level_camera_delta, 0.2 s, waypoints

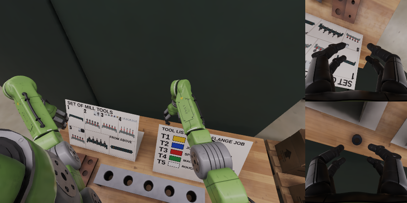R 125 724 437, 1 100 -1, -99 1 -12, 56, tips 18 -36 147, 18 36 147, -18 36 147, -18 -36 147. L -462 630 354, 0 100 -1, -100 0 -8, 50, tips 18 33 147, 18 -33 146, -18 -33 147, -18 33 147. Base. Camera 887, 0 79 62, 100 0 0

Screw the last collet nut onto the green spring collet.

R498577500501454501501t500500500i500500500m500500500r500500500 L500500500500500500501t500500500i500499500m500500500r500500500 B500500500
